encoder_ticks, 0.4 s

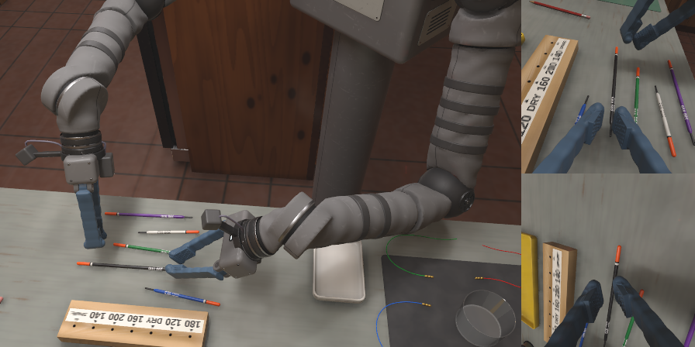R joints 67 17 -71 67 -134 74 54, 705 -9 63, 32 37 -87, -39 -79 -48, 14. L joints 17 18 -13 100 -151 75 -52, 619 121 43, 57 -59 -57, -72 -69 0, 12. Camera 770 515 728, -44 -50 -75, -75 66 0
2807,2244,1241,2816,525,2885,2658,14,2236,2254,1901,3191,325,2900,1459,12

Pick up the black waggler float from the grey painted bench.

2850,2153,1204,2673,499,2986,2763,14,2237,2255,1902,3191,326,2900,1458,12
